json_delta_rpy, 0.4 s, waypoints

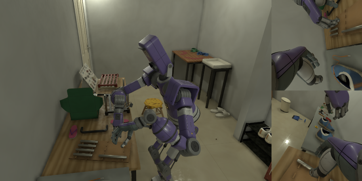R 453 95 198, -1 -3 -100, 46 89 -3, 46, tips 15 16 124, 21 77 126, 4 77 125, -12 77 122. L 517 298 301, 65 44 -62, -57 82 0, 30, tips 15 -24 124, 21 -69 125, 4 -70 125, -13 -70 122. Base. Camera 687 988 955, -33 -84 -43, -93 37 -1

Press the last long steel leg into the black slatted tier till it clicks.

{"right": {"position": {"x": 60.1, "y": 4.3, "z": -77.3}, "rotation": {"roll": 1.9, "pitch": 0.8, "yaw": 1.3}, "grip": 0.33, "thumb": {"thumb_x": 0.0, "thumb_y": 8.4, "thumb_z": 0.0}, "index": {"index_x": 0.0, "index_y": -7.8, "index_z": 0.0}, "middle": {"middle_x": 0.0, "middle_y": -7.9, "middle_z": 0.0}, "ring": {"ring_x": 0.0, "ring_y": -7.7, "ring_z": 0.0}}, "left": {"position": {"x": 0.3, "y": 0.2, "z": -0.3}, "thumb": {"thumb_x": -0.1, "thumb_y": -0.1, "thumb_z": 0.0}, "middle": {"middle_x": 0.0, "middle_y": -0.1, "middle_z": 0.0}, "ring": {"ring_x": 0.0, "ring_y": -0.3, "ring_z": -0.3}}, "base": {"forward": -0.1, "left": -0.2, "turn_left": 0.0}}
